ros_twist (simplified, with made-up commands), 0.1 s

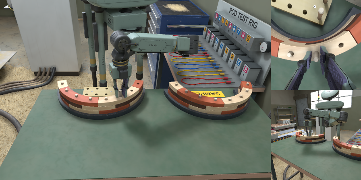R 545 -197 87, 0 -1 -100, 6 100 -1, 22. Base. Camera 1244 -490 636, -72 38 -58, 44 90 4

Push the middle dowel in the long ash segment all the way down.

twist: {linear: {x: 0.000, y: 0.000, z: 0.000}, angular: {x: 0.00, y: 0.00, z: 0.00}}
gripper: {position: 0.022}
cmd_vel: {linear: {x: 0.000, y: 0.000}, angular: {z: 0.00}}
